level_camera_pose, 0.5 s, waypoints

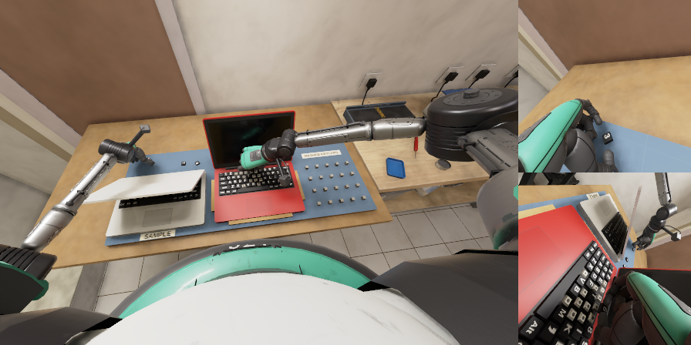R -28 566 372, -4 94 33, -99 0 -12, 5, tips 18 32 107, 18 59 109, 6 44 68, -10 42 61, -21 40 55. L -458 587 437, 14 97 19, 79 1 -62, 27, tips 16 -18 106, 16 -77 108, 7 -43 74, -10 -41 66, -21 -39 59. Base. Head -7 58. Camera 1465, 0 85 53, 100 0 0
R493641343496594533401500488005t500500500i500500500m500500500r500500500l500500500 L385647359514597519579501438027t500500500i500500500m500500500r500500500l500500500 B500500500 E500500

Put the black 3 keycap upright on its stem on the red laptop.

R492645343494594533402500483000t499502498i501495497 L384651360514597519579501438013t501492500i501510499m500500499l500500499 E504497
